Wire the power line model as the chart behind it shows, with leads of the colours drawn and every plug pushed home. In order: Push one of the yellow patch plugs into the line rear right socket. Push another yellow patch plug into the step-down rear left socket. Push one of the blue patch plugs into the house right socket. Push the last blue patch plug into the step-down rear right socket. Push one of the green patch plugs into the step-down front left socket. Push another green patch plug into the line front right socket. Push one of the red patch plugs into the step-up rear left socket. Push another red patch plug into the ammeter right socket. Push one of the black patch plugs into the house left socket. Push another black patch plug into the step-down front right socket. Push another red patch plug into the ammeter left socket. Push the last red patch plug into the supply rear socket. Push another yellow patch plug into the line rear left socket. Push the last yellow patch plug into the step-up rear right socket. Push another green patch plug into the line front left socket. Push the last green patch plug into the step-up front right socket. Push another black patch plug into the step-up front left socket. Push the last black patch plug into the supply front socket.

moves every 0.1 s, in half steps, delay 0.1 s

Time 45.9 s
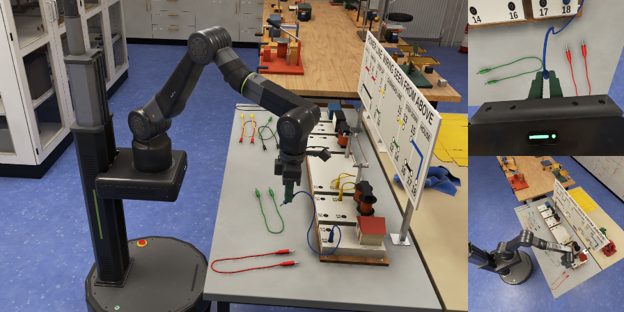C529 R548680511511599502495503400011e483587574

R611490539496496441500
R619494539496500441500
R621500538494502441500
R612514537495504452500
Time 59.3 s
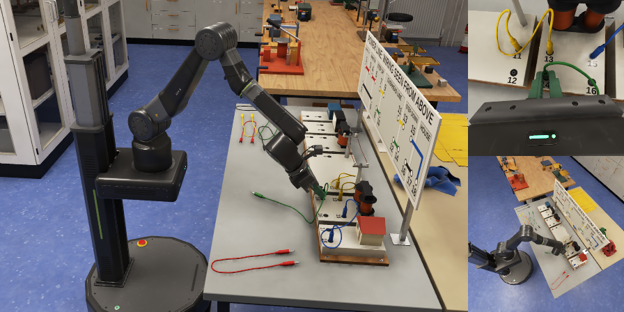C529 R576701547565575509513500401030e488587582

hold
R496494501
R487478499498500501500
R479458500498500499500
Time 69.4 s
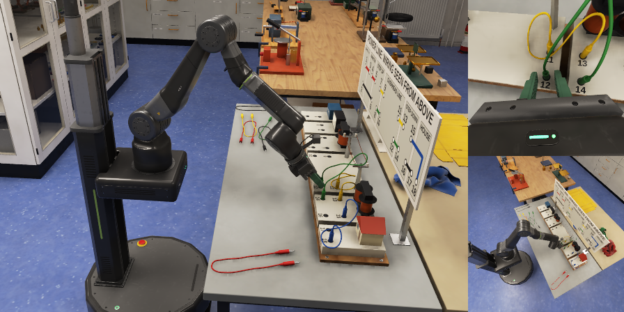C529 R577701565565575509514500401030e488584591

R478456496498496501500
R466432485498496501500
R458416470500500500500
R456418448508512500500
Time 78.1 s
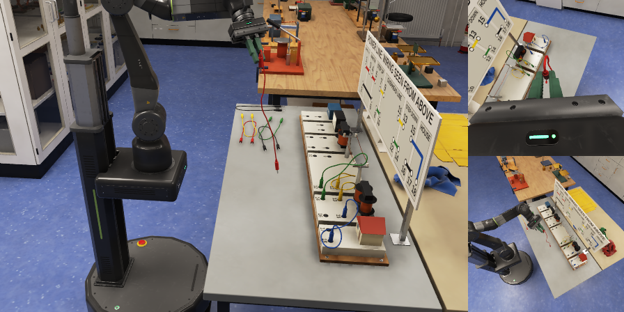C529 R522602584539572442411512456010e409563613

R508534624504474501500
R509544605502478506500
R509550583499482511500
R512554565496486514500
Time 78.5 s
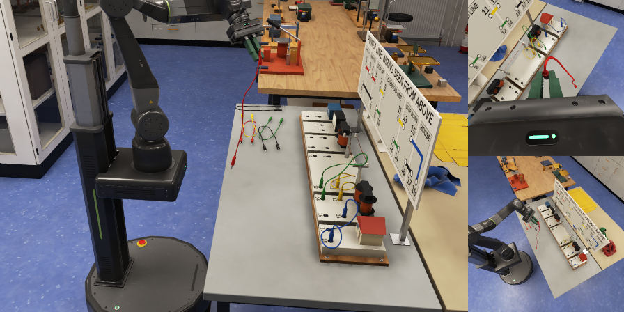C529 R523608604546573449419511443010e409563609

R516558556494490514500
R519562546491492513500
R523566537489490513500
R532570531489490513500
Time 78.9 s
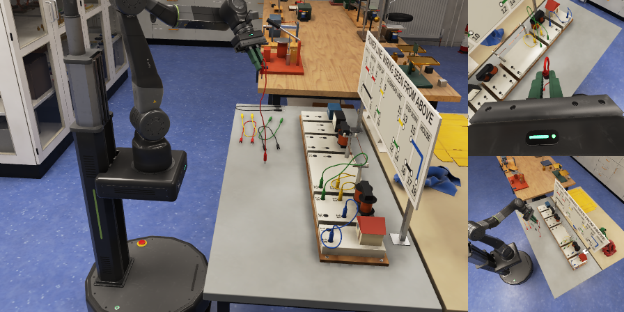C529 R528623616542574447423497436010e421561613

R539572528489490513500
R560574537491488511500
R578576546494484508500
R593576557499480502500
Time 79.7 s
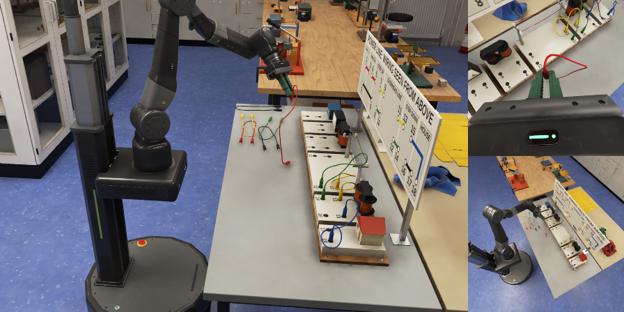C529 R562653638549574454442489420010e459567634

R605566563510474491500
R605564563510474491500
R602566560510474491500
R595574556510474491500
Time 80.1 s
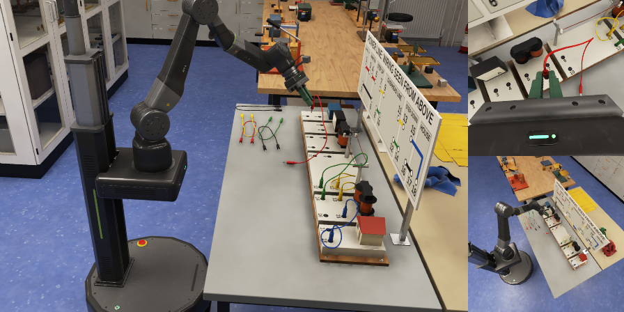C529 R585668651560574469457497410011e477577642

R583582549507476494500
R557584532504480499500
R530580516501484504500
R510564505501490502500
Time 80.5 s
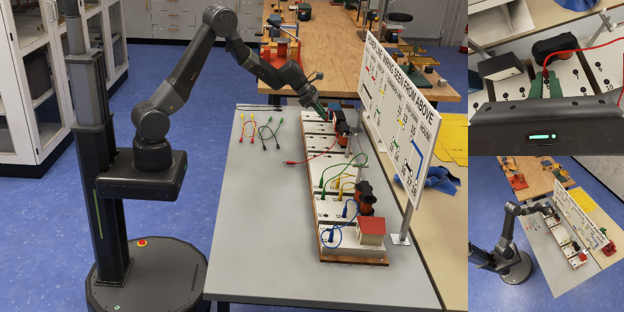C529 R597684658564574479469500405011e489586646

R502546499
R498524499
R498508499
hold
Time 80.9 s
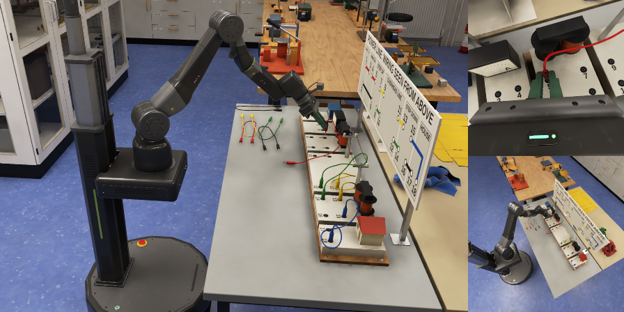C529 R598693659564574481472500404011e495591647

hold
hold
hold
R498496494
hold
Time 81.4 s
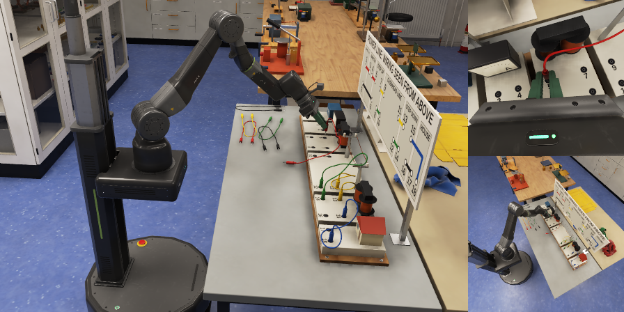C529 R598693659564574481472500404011e495591647

hold
hold
hold
hold
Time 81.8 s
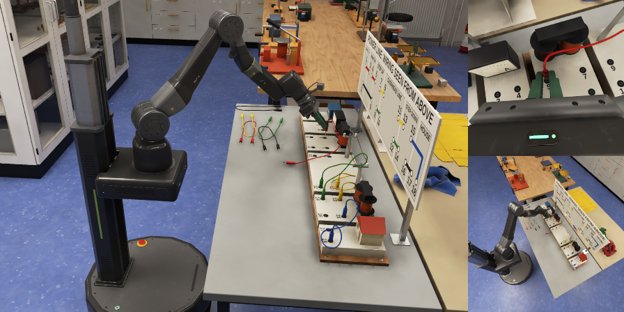C529 R598693658564574481472500404011e495591647

hold
hold
hold
R498504499499500496500
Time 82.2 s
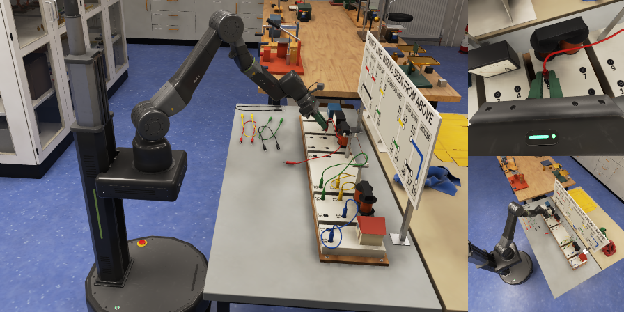C529 R598693658564574481472500404011e495591647

R498512499498500494500
R498512499
R498508499
R498506499
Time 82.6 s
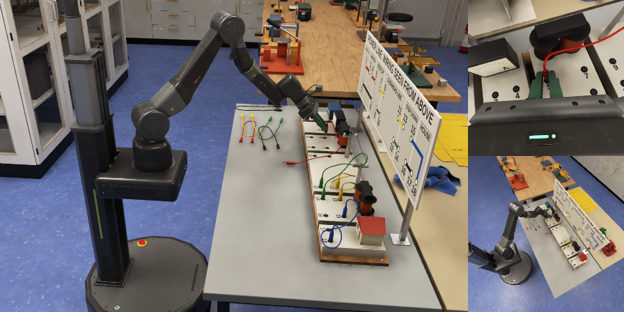C529 R598695658566572480472500404011e496592647

R497508497
R497508497
R498506499
R498504501
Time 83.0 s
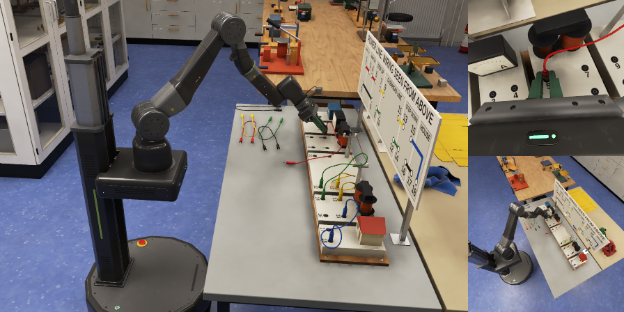C529 R598697658566572480472500404011e497593647

R498504499
hold
hold
hold
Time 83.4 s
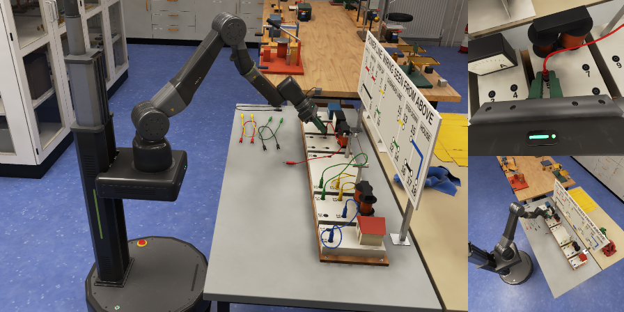C529 R598698658566572480472500404011e497593647

hold
R499504498
R499510498
R499514498
R499516498501500502500
R499514498
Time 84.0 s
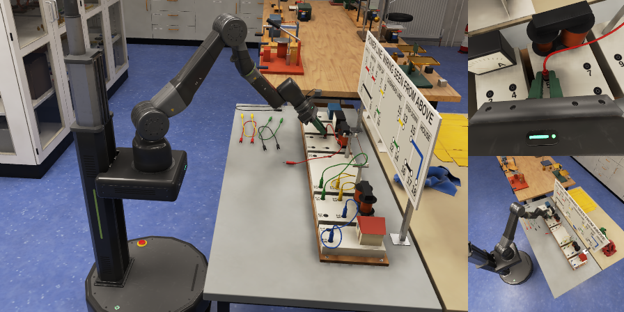C529 R598700658566572480472500404011e498594648

R499518498
R499522498
R499526498501500504500
R499524498
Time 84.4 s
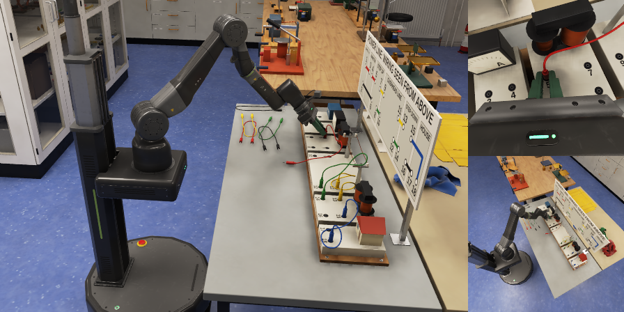C529 R598701658567572480472500404011e499595648

hold
hold
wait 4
R499508498
R499500498502498506519
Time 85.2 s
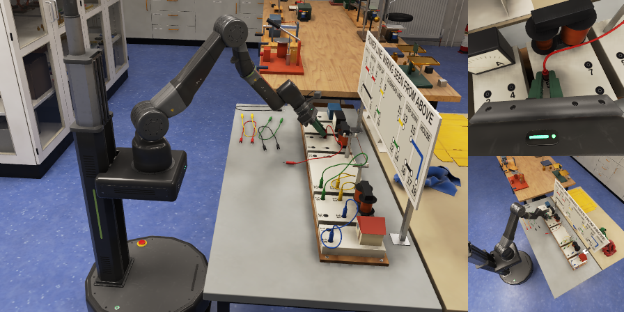C529 R598701658567572480472500404011e499595648

hold
R498498499
hold
hold
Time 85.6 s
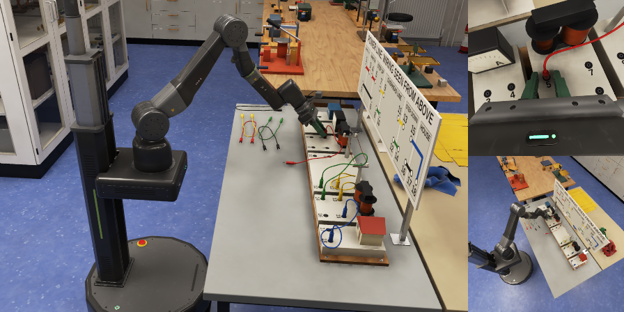C529 R598701658565573481472500404030e499595648

R498498499
R498496499
R490478501501500498500
R477454500501498498500
R462426492
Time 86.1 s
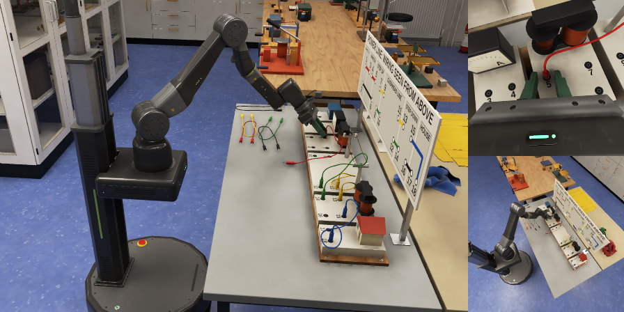C529 R597699659566573481473500404030e495591647

R452410478498500501500
R445404447491506507500
R443412416485514515500
R439428397479522529500
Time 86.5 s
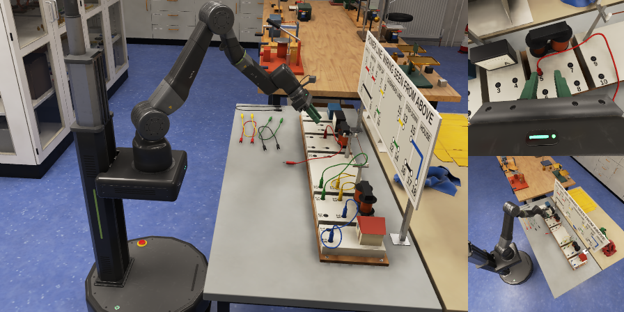C529 R588682654565573479472498404030e484581643

R436446393477524542500
R437466402484524554500
R441482411494522560500
R450494421505516561500
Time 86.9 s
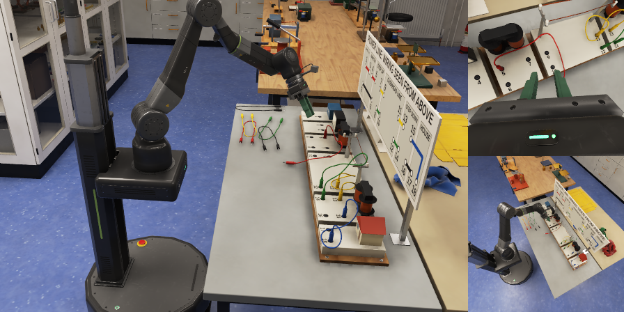C529 R575670633538584461461476411030e476575637

R455498430514512563500
R459502437523510560500
R464502440530506556500
R467504443536502552500
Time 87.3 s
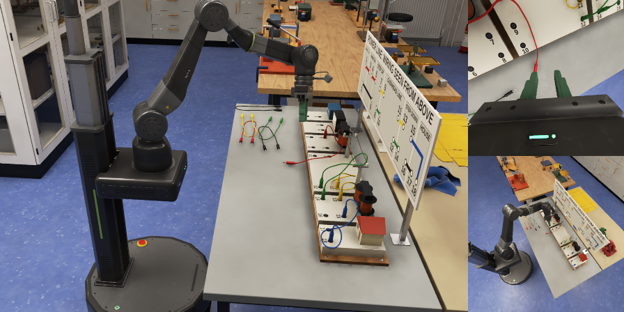C529 R566670618496595468466468411030e484578631

R468506447541500549500
R472506452541498542500
R478506459541496536500
R483504470534496526500
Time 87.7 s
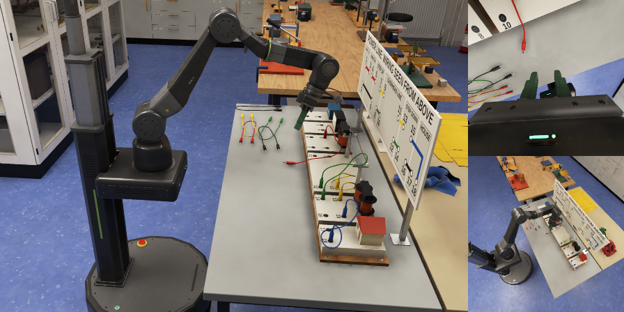C529 R559671606460592498476488404030e497587618

R488504479524496518500
R491502490513498509500
hold
hold
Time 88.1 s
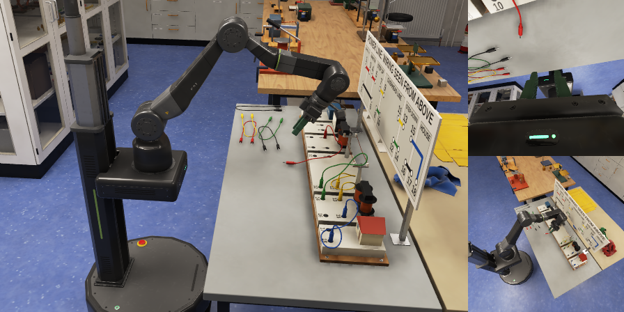C529 R557672602450586511479500402030e500590614

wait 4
R498500501
hold
hold
hold
B500504500
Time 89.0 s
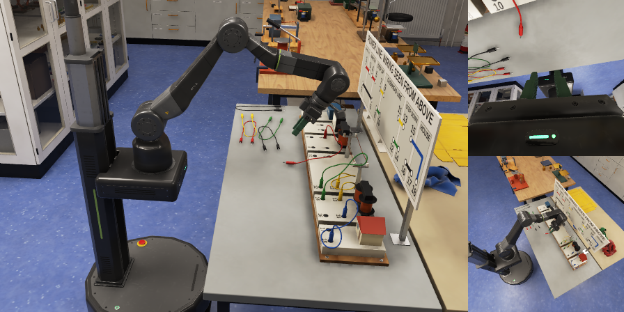C529 R557672602450586511479500402030e501590614

B500517501
B500532502
R498498509498500501500 B500542502
B499541502
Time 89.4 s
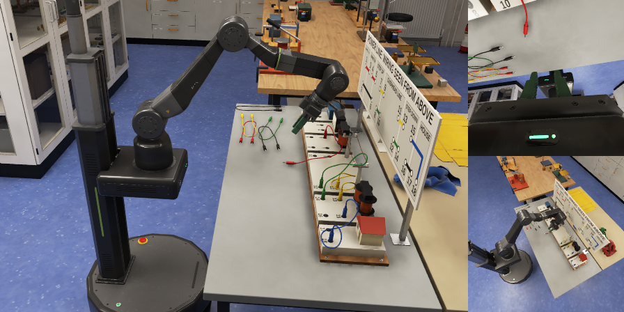C529 R558672611450586511479500402030e501590626

B499530501
B500514500
hold
R498500494
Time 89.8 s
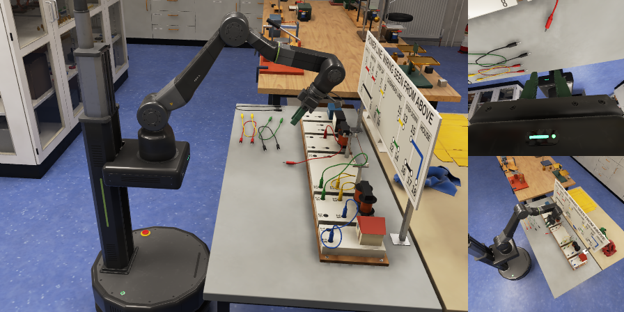C529 R558672624450586510479499402030e502590634

hold
hold
hold
hold
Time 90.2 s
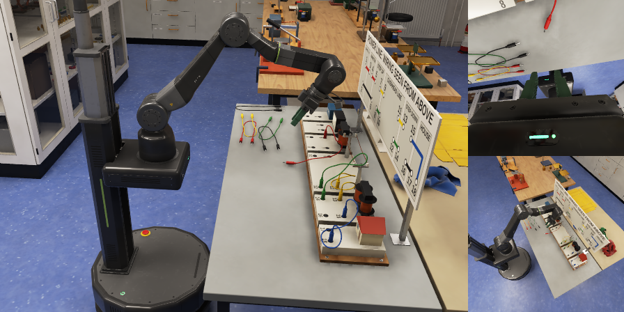C529 R558672622450586511479500402030e502590634

hold
R498516499
R499538498
R499566498
R499584496
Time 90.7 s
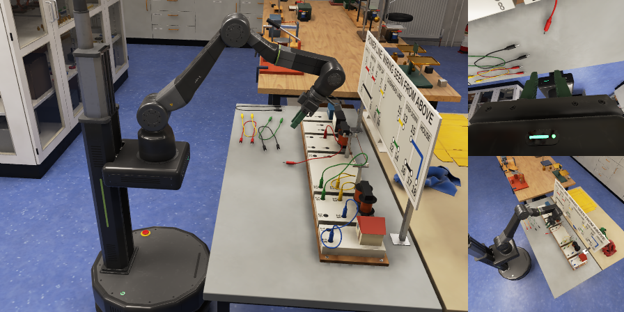C529 R558676622450586511479500402030e503591634

R499594496500502500500
R499590496
R499572496
R499550498
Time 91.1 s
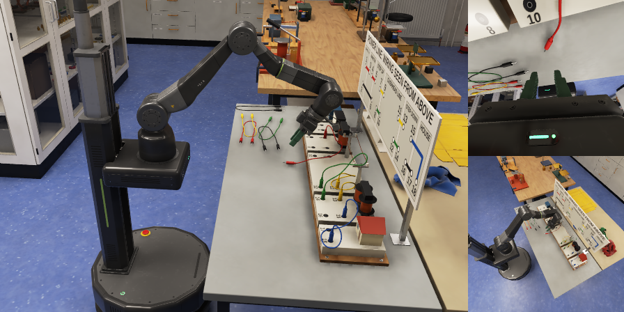C529 R559697621449585511478500402030e511600633

R499526498
hold
hold
hold
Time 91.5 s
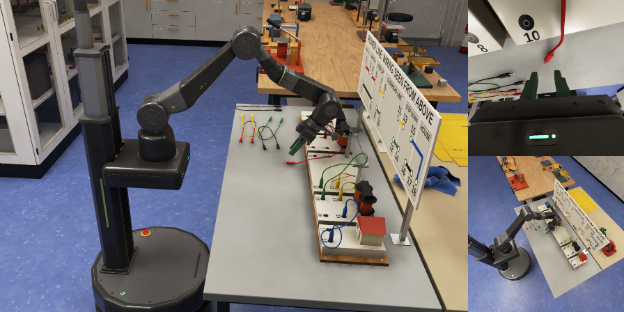C529 R559702621449586511478500402030e512601633

hold
R498498501500506500500
R498498499499514498500
R497498497499524498500
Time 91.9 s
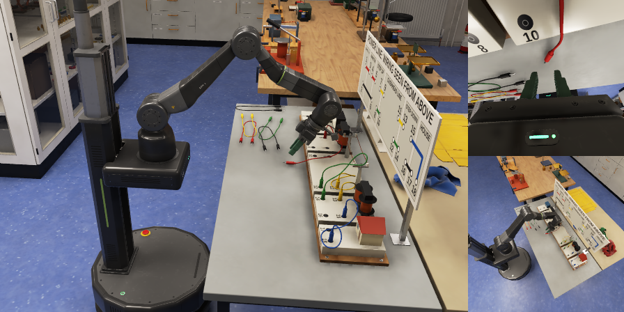C529 R559702621450586513475500403030e512601633

R496498495499532498500
R496498495502536499500
R496498495502536499500
R496500495501528502500
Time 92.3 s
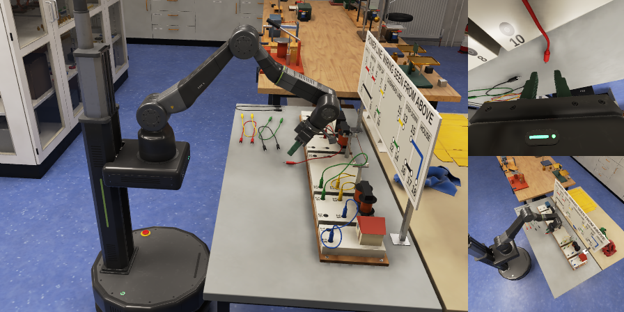C529 R558702620456586525451500413030e510599628

R497498497501520502500
R498498501500510500500
hold
hold
